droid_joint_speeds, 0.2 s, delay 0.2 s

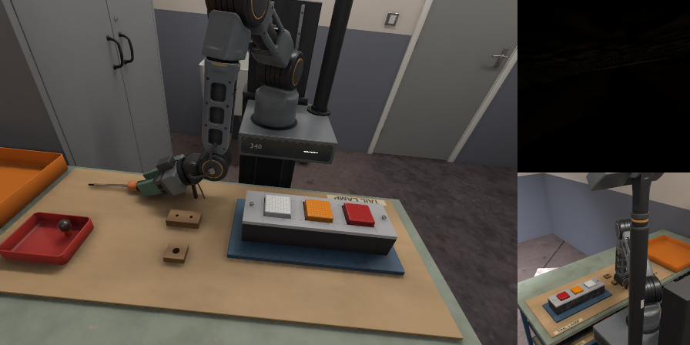R joints 24 49 124 -114 62 -8, 381 -305 32, 5 -90 -43, 100 6 -1, 33. Torso joints 559. Base. Camera 880 -28 461, -81 0 -58, -7 99 8

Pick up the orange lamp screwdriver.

[-0.07, -0.63, 0.21, 0.33, -0.32, -0.46, 1.00, 0.000, 0.000, 0.000, 0.00]
